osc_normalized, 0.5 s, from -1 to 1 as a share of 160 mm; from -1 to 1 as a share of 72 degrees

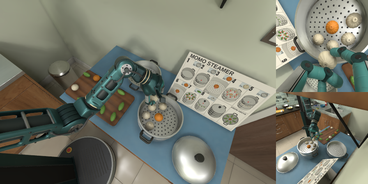R 643 31 204, 26 -16 -95, -81 50 -30, 41, tips 0 29 106, 25 14 152, -25 15 152. Base. Camera 437 -174 739, 23 44 -87, 90 -44 1

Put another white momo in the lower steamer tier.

[0.389, -0.485, -0.327, 0.000, 0.000, 0.000, 0.64, 0.000, 0.000, 0.000, 0.000, 0.000, 0.000, 0.000, 0.000, 0.000, 0.000, 0.000, 0.000]
